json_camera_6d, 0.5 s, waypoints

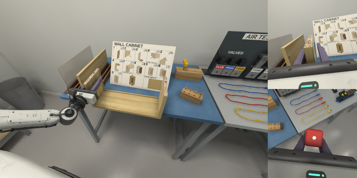R 533 56 275, 38 42 82, 65 51 -56, 42. L -219 -61 619, 20 -67 71, 98 14 -15, 40. Base. Camera 503, 0 -74 -68
{"right": {"position": [0.533, 0.056, 0.275], "rotation": [0.655, -0.751, 0.077, 0.651, 0.510, -0.562], "gripper": 0.042}, "left": {"position": [-0.219, -0.061, 0.619], "rotation": [-0.001, -0.729, -0.685, 0.980, 0.137, -0.147], "gripper": 0.040}, "base": [0.000, 0.000, 0.000]}

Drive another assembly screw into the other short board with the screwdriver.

{"right": {"position": [0.533, 0.055, 0.274], "rotation": [0.655, -0.752, 0.076, 0.651, 0.510, -0.562], "gripper": 0.032}, "left": {"position": [-0.231, -0.110, 0.547], "rotation": [-0.001, -0.759, -0.651, 0.988, 0.101, -0.119], "gripper": 0.024}, "base": [0.000, 0.000, 0.000]}
